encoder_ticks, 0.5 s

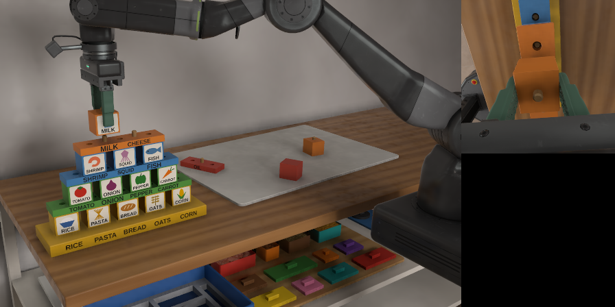R joints -59 64 20 1 96 -30, 489 594 255, -1 1 -100, 100 -1 -1, 43. Torso joints 531. Base. Camera -519 956 541, 78 -53 -33, -55 -83 1
1377,2771,2272,2055,3145,1705,43,531,0,0,2048

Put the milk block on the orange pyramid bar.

1376,2772,2277,2055,3139,1705,33,531,0,0,2048
